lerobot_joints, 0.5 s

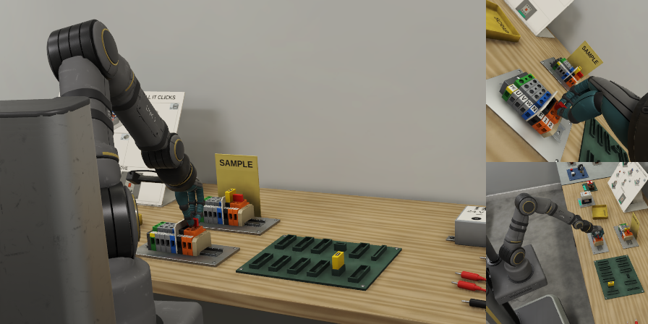R joints -28 30 -25 111 14 0 7, 569 40 76, 12 2 -99, 98 -17 11, 3, tips 12 32 104, 19 47 105, 6 47 105. Torso joints 500. Base. Camera -842 -444 555, 94 25 -24, 24 -97 -7
{"j1.pos": -27.7, "j2.pos": 29.6, "j3.pos": -24.8, "j4.pos": 110.5, "j5.pos": 14.3, "j6.pos": 0.0, "j7.pos": 6.8, "grip.pos": 3, "thumb_x.pos": 12.2, "thumb_y.pos": 31.8, "thumb_z.pos": 103.8, "index_x.pos": 19.3, "index_y.pos": 47.4, "index_z.pos": 104.9, "middle_x.pos": 5.6, "middle_y.pos": 46.6, "middle_z.pos": 105.0, "t1.pos": 499.9, "forward.pos": 0.0, "left.pos": 0.0, "turn_left.pos": 0.0}

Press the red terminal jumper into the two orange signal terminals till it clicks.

{"j1.pos": -26.0, "j2.pos": 31.6, "j3.pos": -22.7, "j4.pos": 110.6, "j5.pos": 14.4, "j6.pos": -2.3, "j7.pos": 7.0, "grip.pos": 0, "thumb_x.pos": 13.2, "thumb_y.pos": 51.8, "thumb_z.pos": 95.8, "index_x.pos": 17.7, "index_y.pos": 37.9, "index_z.pos": 101.0, "middle_x.pos": 4.5, "middle_y.pos": 35.6, "middle_z.pos": 99.9, "t1.pos": 499.5, "forward.pos": 0.0, "left.pos": 0.1, "turn_left.pos": 0.0}
